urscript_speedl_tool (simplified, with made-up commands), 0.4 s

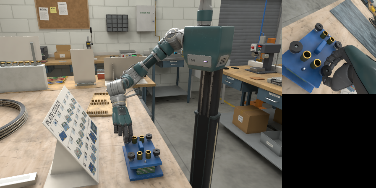R -67 459 766, -1 100 -1, 31 -1 -95, 22, tips 14 30 124, 25 67 126, 6 66 125, -10 40 64, -21 39 58. Base. Camera 545, 0 32 95, 100 0 0

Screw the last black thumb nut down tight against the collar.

speedl(in_tool([0.005, -0.002, 0.001, 0.01, 0.01, 1.92]), a=5)
rq_move(239)
set_thumb([0.000, -0.002, 0.000])
set_index([0.000, -0.001, -0.001])
set_middle([0.000, -0.001, -0.002])
set_ring([0.000, 0.000, -0.007])
set_little([0.002, 0.000, -0.006])
set_base([0.000, 0.000, 0.000])
